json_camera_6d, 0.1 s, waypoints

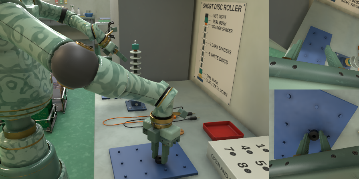R 80 214 739, 0 93 36, 71 25 -66, 27. L -63 -172 1262, 69 56 47, 32 34 -88, 63. Base. Camera 501, 0 -93 -37
{"right": {"position": [0.080, 0.214, 0.739], "rotation": [0.708, -0.253, 0.659, 0.706, 0.254, -0.661], "gripper": 0.027}, "left": {"position": [-0.063, -0.172, 1.262], "rotation": [0.653, -0.756, -0.057, 0.322, 0.344, -0.882], "gripper": 0.063}, "base": [0.000, 0.000, 0.000]}

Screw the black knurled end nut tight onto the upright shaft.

{"right": {"position": [0.079, 0.192, 0.735], "rotation": [0.713, -0.258, 0.652, 0.701, 0.254, -0.667], "gripper": 0.022}, "left": {"position": [-0.063, -0.172, 1.262], "rotation": [0.653, -0.756, -0.057, 0.322, 0.344, -0.882], "gripper": 0.063}, "base": [0.000, 0.000, 0.000]}
